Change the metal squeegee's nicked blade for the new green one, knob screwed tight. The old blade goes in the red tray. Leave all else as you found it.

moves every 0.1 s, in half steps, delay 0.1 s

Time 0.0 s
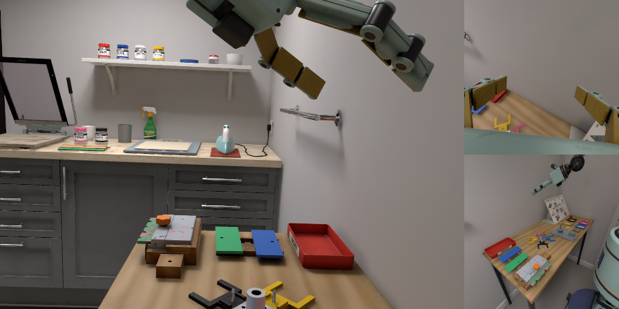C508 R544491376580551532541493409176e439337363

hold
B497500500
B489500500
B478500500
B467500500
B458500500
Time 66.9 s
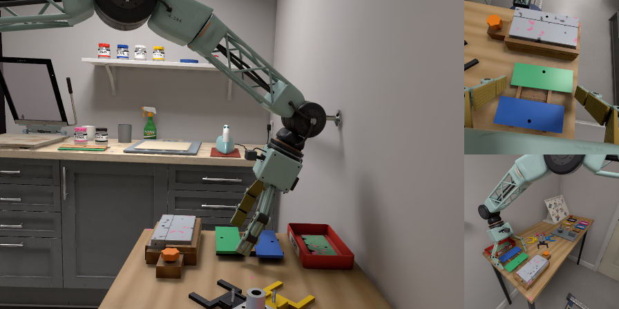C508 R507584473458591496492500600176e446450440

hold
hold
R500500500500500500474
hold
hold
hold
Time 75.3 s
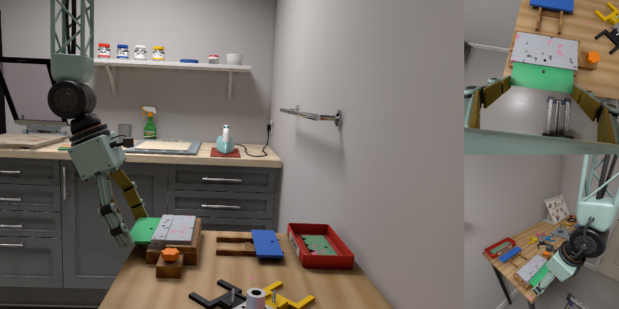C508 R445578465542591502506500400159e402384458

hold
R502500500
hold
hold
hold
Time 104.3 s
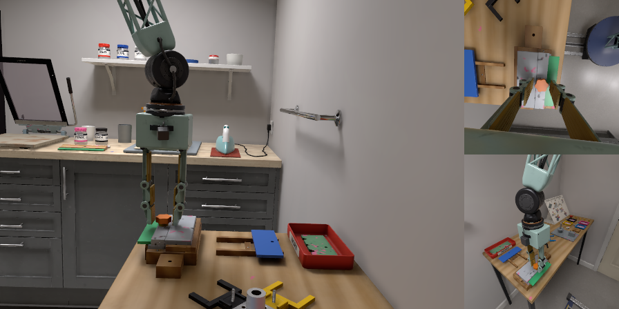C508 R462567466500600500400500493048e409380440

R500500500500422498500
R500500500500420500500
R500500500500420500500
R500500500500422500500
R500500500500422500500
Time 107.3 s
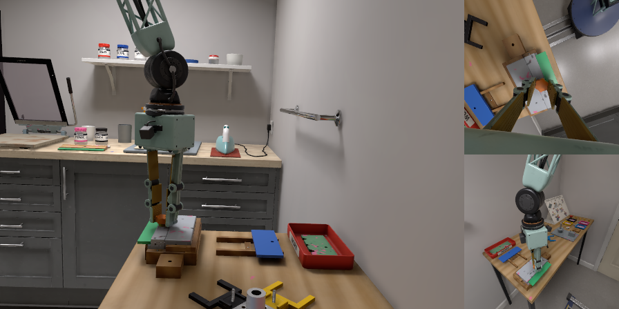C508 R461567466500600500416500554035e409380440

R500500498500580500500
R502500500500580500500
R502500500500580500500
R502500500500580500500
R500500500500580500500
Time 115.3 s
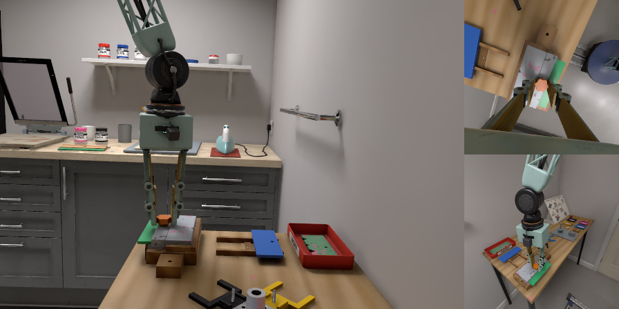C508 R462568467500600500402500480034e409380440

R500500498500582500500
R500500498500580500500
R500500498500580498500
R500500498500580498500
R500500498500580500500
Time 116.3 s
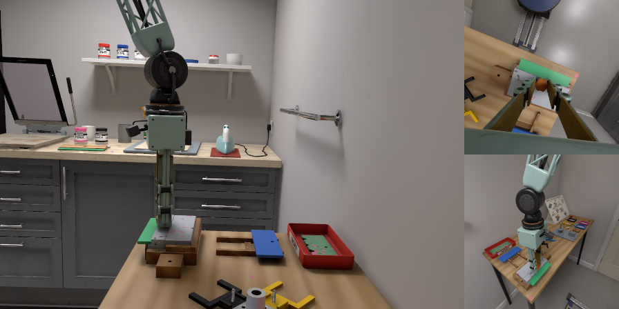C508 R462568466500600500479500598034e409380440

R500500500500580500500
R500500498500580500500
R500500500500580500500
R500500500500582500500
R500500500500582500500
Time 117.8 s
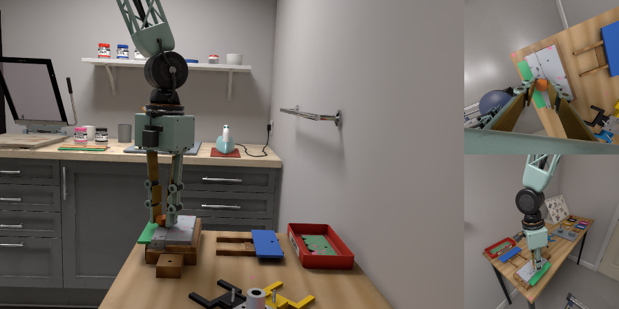C508 R461568466500600500585500448034e409380441

R500500500500556500500
R500500500500532500500
hold
hold
R500500500500498500513
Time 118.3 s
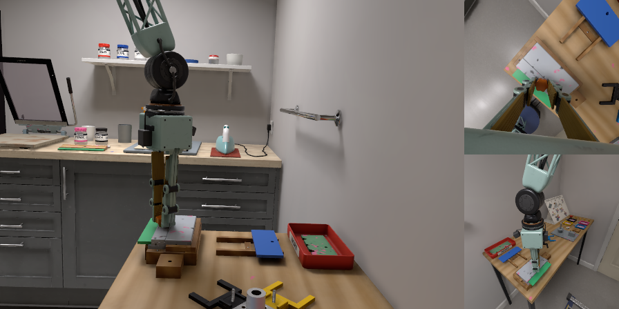C508 R462568466500600500562500422034e409380440

R500500500500494500500
R500500500500476500500
R500500500500454500500
R500500500500436500500
R500500500500424500500
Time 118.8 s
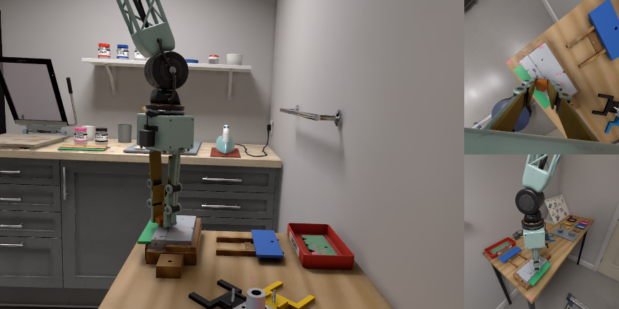C508 R462568466500600500580500440034e409380440

R500500500500420500500
R500500500500420500500
R500500500500422500500
R500500500500422500500
R500500500500420500500
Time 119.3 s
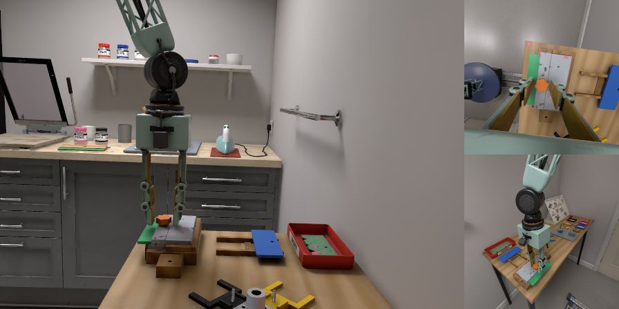C508 R461568466500600500599500511048e409380440

R500500500500420500500
R500500500500420500500
R500500500500420500500
R500500500500420500500
R500500498500420500500
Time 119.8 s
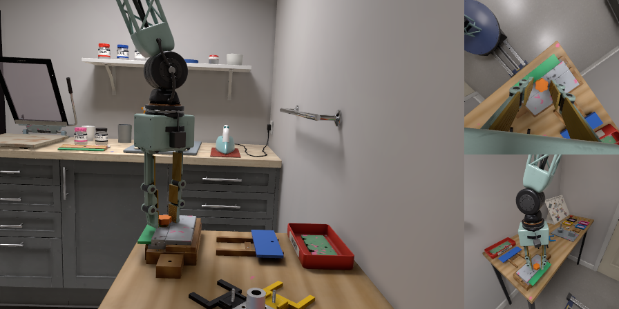C508 R461568466500600500563500578048e409380440

R500500500500422500500
R500500500500422500500
R500500500498420500500
R500500500498426500500
R500500500500436500500
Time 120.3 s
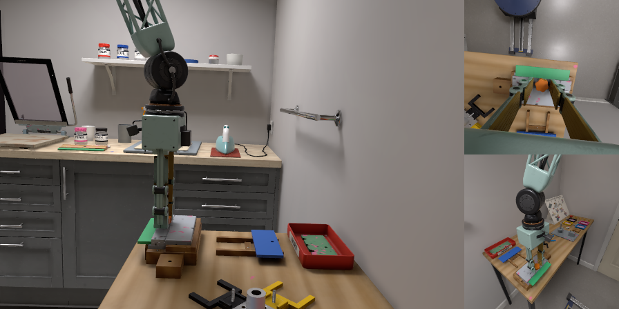C508 R461568466500600500492500600048e409380440

R500500500500456500500
R500498500500480500500
hold
hold
R502502500500502500477
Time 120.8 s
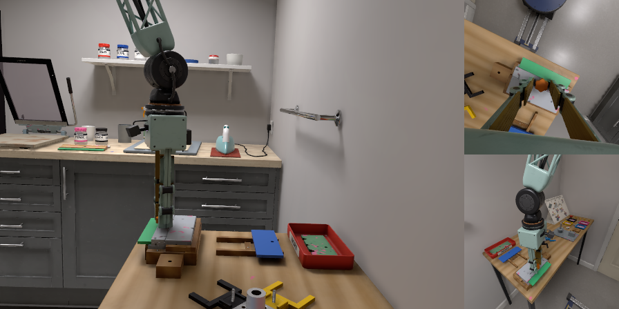C508 R461567466500600500465500594048e409380440

hold
R500500500500500500500
hold
hold
hold
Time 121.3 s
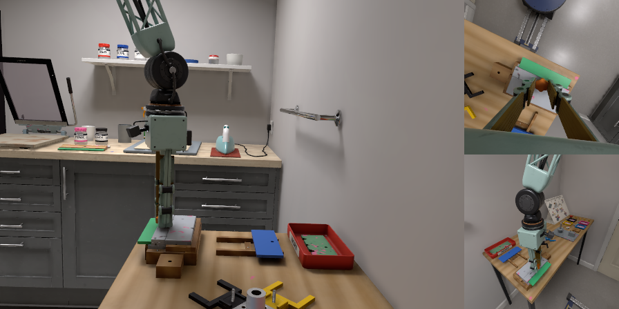C508 R462568466500600500466500594035e409380440

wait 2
R500498498500520500500
R500498498500542500500
R500498500500562500500
R500498500500574500500
R500498500500578500500
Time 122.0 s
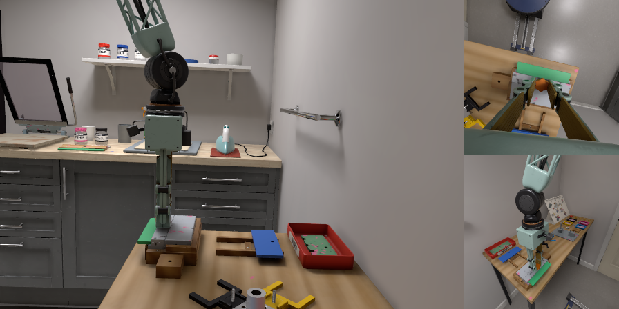C508 R462568466500600500494500600035e409380441

R500498498500578500500
R500498500500578500500
R500498500500580500500
R500498500500580500500
R500498500500578500500
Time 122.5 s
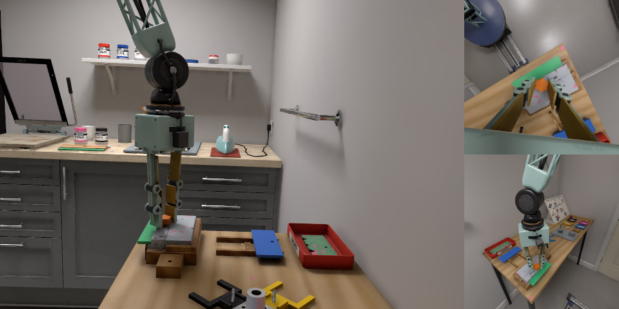C508 R462568466500600500564500577035e410381440

R500498500500578500500
R500500500500580498500
R500500498500580498500
R500498500500578500500
R500498500500580500500
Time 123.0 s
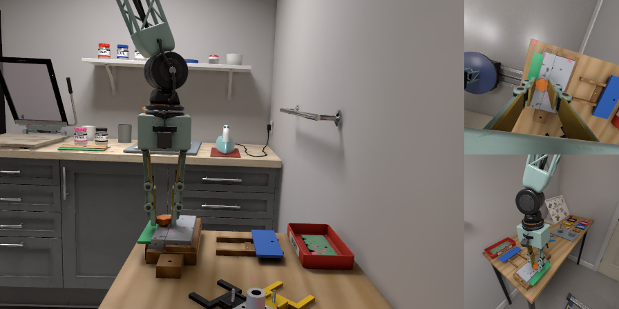C508 R461568466500600500599500511035e409381440

R500500500500580498500
R500498498500572498500
R502498500500560500500
R502498500500542500500
R504498502
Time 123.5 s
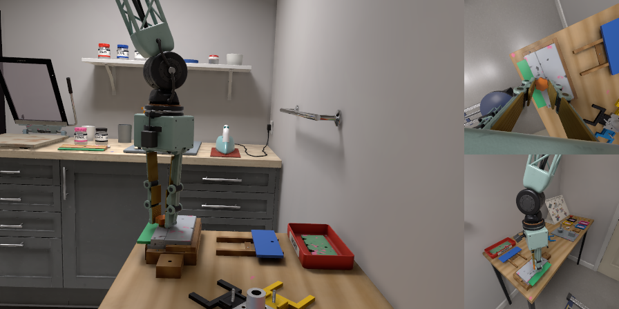C508 R461568466500600500586500448035e409380440

hold
hold
R502498500502504500525
hold
hold
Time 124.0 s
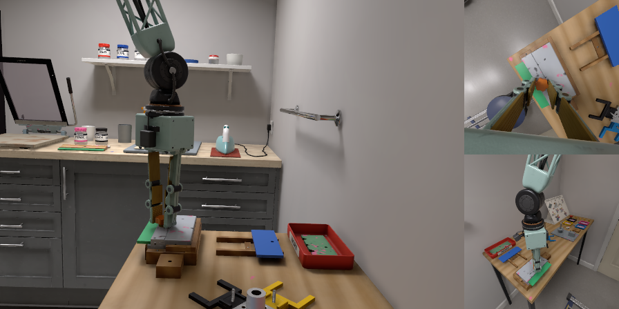C508 R461568466500600500581500442035e410381440

hold
hold
hold
R500498500
R500492500
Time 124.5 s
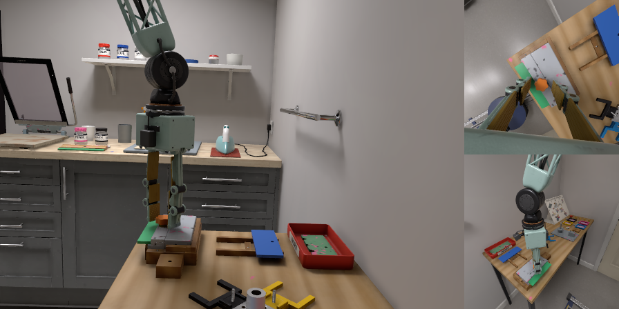C508 R461568466500600500581500441060e410380440

R500484500
R498470500500500498500
R494456497500500496506
R485442493503500492500
R473432488507500489518
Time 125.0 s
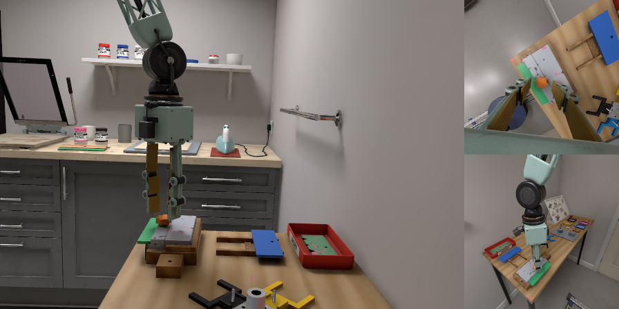C508 R461561466502600501580499441061e406375438

R460428480510500481500
R452432476510500477512
R450440477510500477500
R460450480510500483503
R473466486507500489500
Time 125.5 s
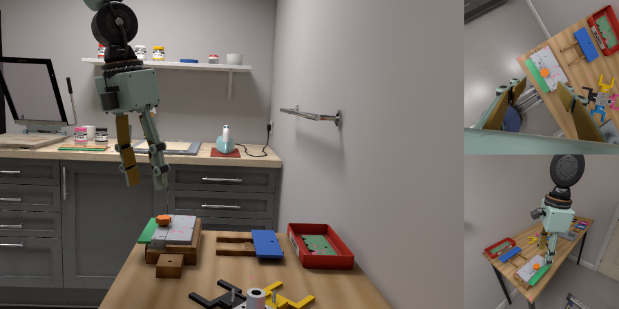C508 R450543461521597510579489440087e386355429

R485482491503500494500
R494494497
hold
hold
hold
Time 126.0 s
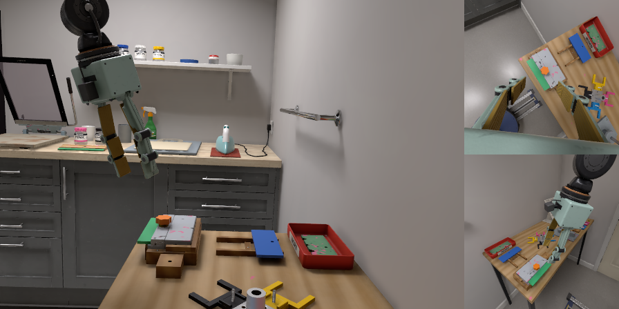C508 R446538459527595513579486440090e380350425

hold
hold
hold
hold
hold
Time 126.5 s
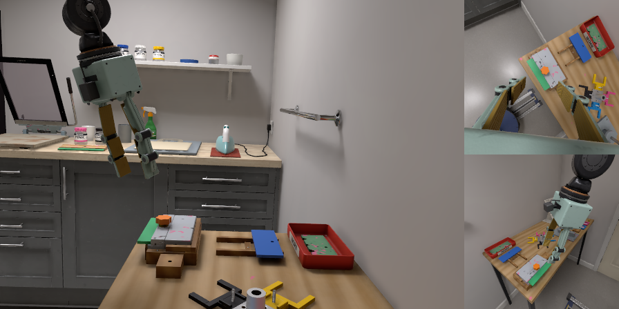C508 R446538459526596513579486440090e380350426

hold
hold
hold
hold
hold
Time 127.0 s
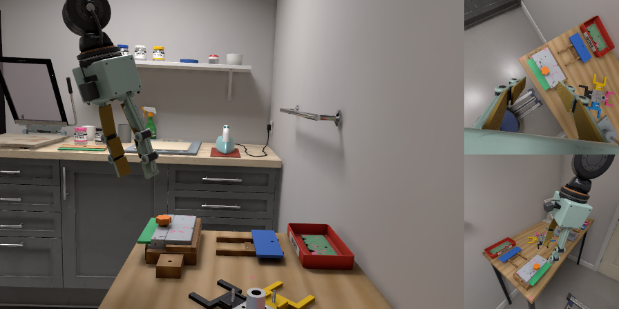C508 R446538459526596513579486440090e380350426

done
